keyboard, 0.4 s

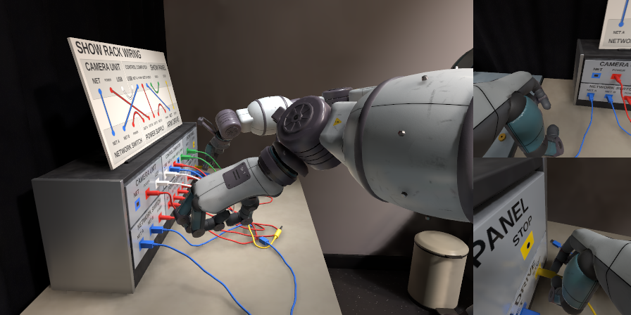R -142 400 1281, -45 88 -11, 9 17 98, 0, tips 18 45 132, 28 68 135, 9 56 79. L -41 274 528, -16 88 44, 94 0 34, 21, tips 24 -29 133, 25 -87 135, 9 -54 92. Base. Camera 1275, 0 26 97, 100 1 0

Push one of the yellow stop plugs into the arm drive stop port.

R> a1 f1 w3
